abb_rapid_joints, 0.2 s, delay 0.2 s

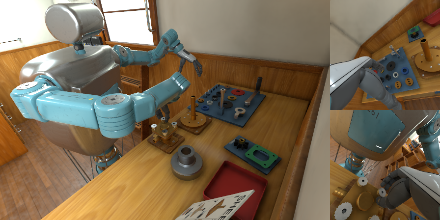R joints 97 8 -95 83 -55 75 102, 379 50 943, 0 -1 -100, -84 55 -1, 30, tips 15 24 124, 24 69 126, 6 69 125. L joints 35 66 -1 130 64 -95 37, 441 356 1041, 0 0 -100, -100 0 0, 96, tips 15 12 123, 21 -106 124, 4 -106 125. Torso joints 278. Base. Camera 630 -548 1397, -31 78 -54, 95 31 -9
T_ROB_R: MoveAbsJ [97.1,7.8,-95.0,83.3,-55.2,74.8,102.4], vmax, fine, tool0;
T_ROB_R: g_MoveTo 30.1;
T_ROB_R: Set_thumb [14.9,24.1,124.1];
T_ROB_R: Set_index [23.9,69.0,125.5];
T_ROB_R: Set_middle [6.4,69.5,125.1];
T_ROB_L: MoveAbsJ [35.3,66.4,-1.3,129.7,64.4,-95.4,36.5], vmax, fine, tool0;
T_ROB_L: g_MoveTo 96.0;
T_ROB_L: Set_thumb [15.1,12.0,123.1];
T_ROB_L: Set_index [21.2,-105.7,124.2];
T_ROB_L: Set_middle [4.1,-106.2,125.3];
Set_torso [277.6];
Set_base [0.0,0.0,0.0];

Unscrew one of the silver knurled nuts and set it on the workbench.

T_ROB_R: MoveAbsJ [99.5,14.1,-98.5,93.4,-58.1,59.7,119.6], vmax, fine, tool0;
T_ROB_R: g_MoveTo 18.0;
T_ROB_R: Set_thumb [14.8,26.1,124.2];
T_ROB_R: Set_index [23.9,58.7,125.6];
T_ROB_R: Set_middle [6.3,60.9,125.1];
T_ROB_L: MoveAbsJ [35.6,66.5,-1.3,129.7,64.5,-95.6,36.5], vmax, fine, tool0;
Set_torso [276.4];
Set_base [0.1,0.1,0.0];
